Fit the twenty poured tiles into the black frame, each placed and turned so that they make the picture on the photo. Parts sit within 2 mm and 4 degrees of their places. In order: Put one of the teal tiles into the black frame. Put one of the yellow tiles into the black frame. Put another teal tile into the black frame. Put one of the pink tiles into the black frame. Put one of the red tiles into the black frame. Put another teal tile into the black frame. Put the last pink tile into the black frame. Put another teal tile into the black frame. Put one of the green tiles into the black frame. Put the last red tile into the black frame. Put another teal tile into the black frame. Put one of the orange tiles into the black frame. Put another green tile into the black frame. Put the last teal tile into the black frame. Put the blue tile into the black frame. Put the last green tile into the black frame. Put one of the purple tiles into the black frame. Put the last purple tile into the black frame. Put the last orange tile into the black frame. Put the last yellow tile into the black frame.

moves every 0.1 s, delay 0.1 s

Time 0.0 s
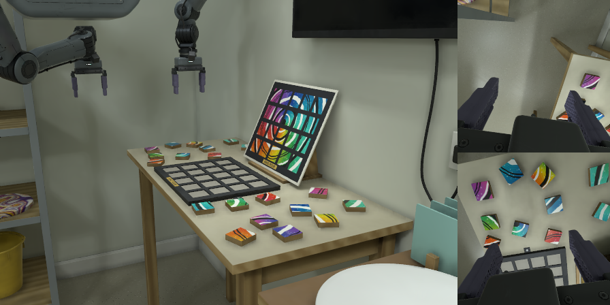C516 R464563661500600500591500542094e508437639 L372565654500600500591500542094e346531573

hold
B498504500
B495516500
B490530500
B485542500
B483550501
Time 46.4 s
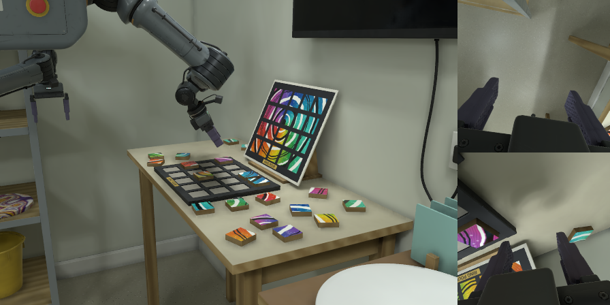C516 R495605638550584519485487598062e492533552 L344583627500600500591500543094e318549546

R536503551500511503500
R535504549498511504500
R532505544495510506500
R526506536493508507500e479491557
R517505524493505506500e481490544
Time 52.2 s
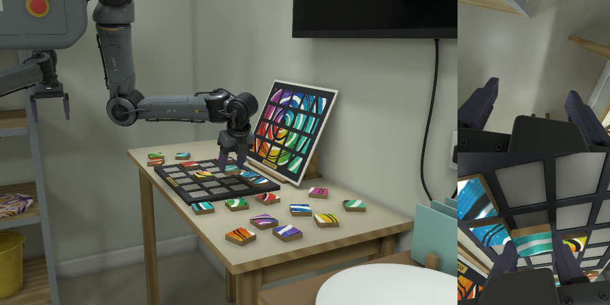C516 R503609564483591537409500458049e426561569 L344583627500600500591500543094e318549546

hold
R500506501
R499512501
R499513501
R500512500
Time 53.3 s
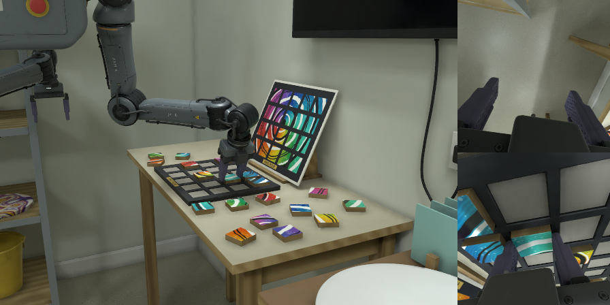C516 R503616564483591537409500458049e427561570 L344583627500600500591500543094e318549546

hold
hold
hold
R500500500500500500510
R500500500500500500505
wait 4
R500496500
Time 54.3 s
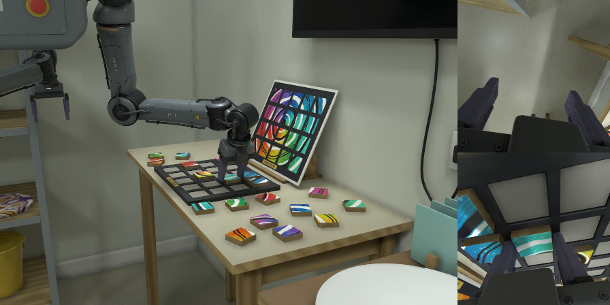C516 R503616564483591537409500458054e427561570 L344583627500600500591500543094e318549546

R500487500
R501482499500498498500
R505484498500494493500
R510487496499489488508
R517489493497482482500
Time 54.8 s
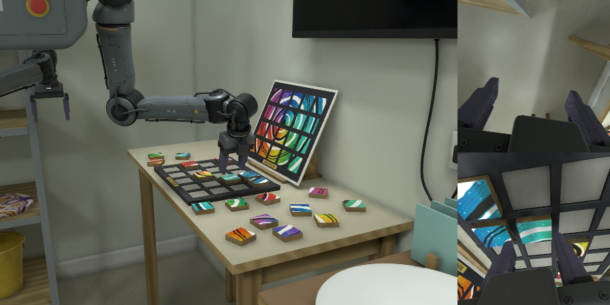C516 R505609564487593536413507452054e426561569 L344583627500600500591500543094e318549546

R524490490493475478500
R530491488488468479500
R535494486484464483500
R537496484483463486500
R537497484483463489500
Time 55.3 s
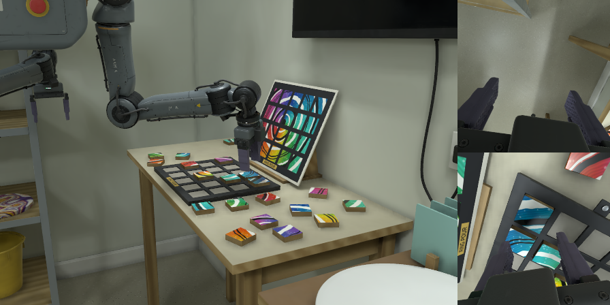C516 R521604557507599515459517410062e427562564 L344583627500600500591500543094e318549546

R537499485483462491500
R538500484483462492500
R538501484484461493500
R538502484486460494500
R537503484488460496500
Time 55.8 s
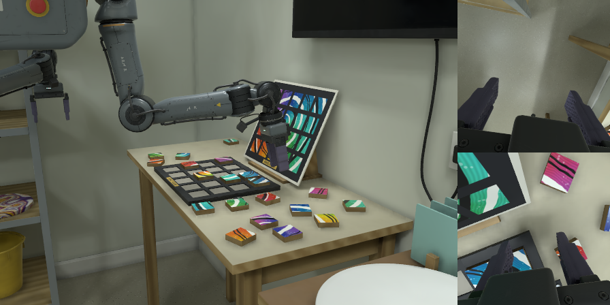C516 R542604549520598493533487406062e440562547 L344583627500600500591500543094e318549546

R537505485491461499500
R536507485494461505500
R533508486496464511500
R527508489499471515500
R519507492501478515500
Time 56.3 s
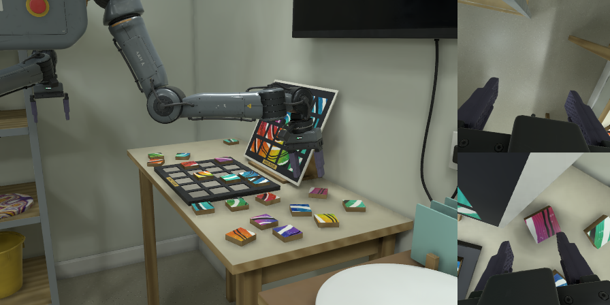C516 R562609540512599497590487459062e467553542 L344583627500600500591500542094e318549546

R512505496502486512500
R506504498502493508500
R502502499501497503500
hold
hold
